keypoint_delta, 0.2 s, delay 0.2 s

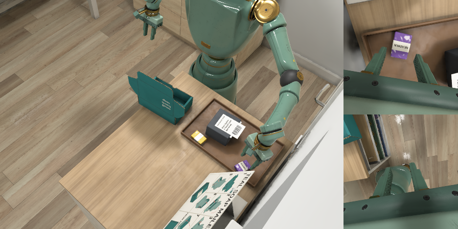R -92 1082 1177, -13 98 -16, -77 0 63, 36. L 343 1191 556, -22 97 -12, -45 1 89, 57. Base. Camera 2061, 2 84 55, 100 -2 0

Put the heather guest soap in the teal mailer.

R500500500 L488539496 B500500500
